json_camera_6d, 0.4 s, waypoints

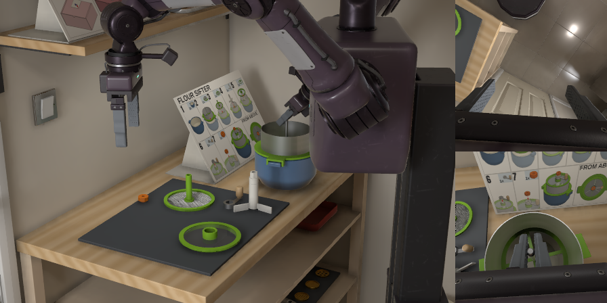R 170 -96 2337, -57 58 58, 51 -30 81, 10. L -192 -41 1438, 1 94 35, -7 35 -93, 110. Base. Camera 927, 0 -94 -35
{"right": {"position": [0.170, -0.096, 2.337], "rotation": [-0.644, -0.756, 0.119, 0.507, -0.305, 0.806], "gripper": 0.010}, "left": {"position": [-0.192, -0.041, 1.438], "rotation": [0.997, 0.020, -0.070, -0.073, 0.348, -0.935], "gripper": 0.110}, "base": [0.000, 0.000, 0.000]}

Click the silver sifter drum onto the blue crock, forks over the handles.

{"right": {"position": [0.168, -0.087, 2.340], "rotation": [-0.646, -0.754, 0.121, 0.506, -0.305, 0.807], "gripper": 0.000}, "left": {"position": [-0.192, -0.042, 1.440], "rotation": [0.997, 0.020, -0.071, -0.073, 0.348, -0.935], "gripper": 0.110}, "base": [0.000, 0.000, 0.000]}
